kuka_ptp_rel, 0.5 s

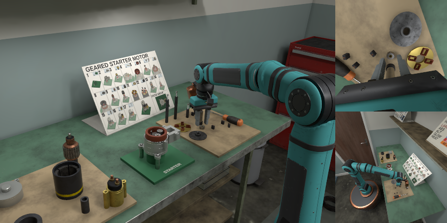R joints 31 1 105 0 74 0, 569 -308 39, 0 0 -100, 51 86 0, 33. Base. Camera 8 739 654, 52 -73 -44, -80 -59 4

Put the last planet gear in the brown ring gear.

PTP_REL {A1 0.06, A2 0.03, A3 0.58, A4 0.04, A5 -0.83, A6 -0.07}
